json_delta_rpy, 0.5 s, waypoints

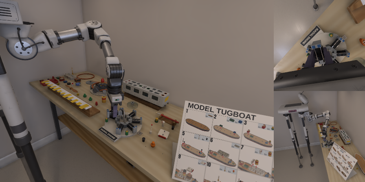R 449 -391 105, 0 0 -100, 52 85 0, 27. Base. Camera 40 -805 501, 75 52 -41, 60 -80 8

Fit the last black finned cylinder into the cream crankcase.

{"arm": {"position": {"x": 2.4, "y": 19.3, "z": -45.0}, "rotation": {"roll": 0.1, "pitch": 0.3, "yaw": 5.2}, "grip": 0.16}, "base": {"forward": 0.1, "left": 0.1, "turn_left": 0.0}}
